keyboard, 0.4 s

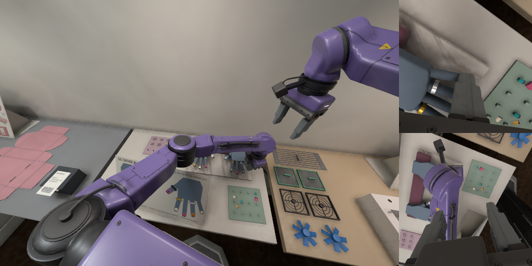R 266 283 293, 0 100 -1, 37 0 -93, 60. L 263 632 346, 0 100 0, 22 0 -98, 0. Base. Camera 705, 0 73 69, 100 0 0

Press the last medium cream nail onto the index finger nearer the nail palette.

L> a10 r16 s13 q29 z25
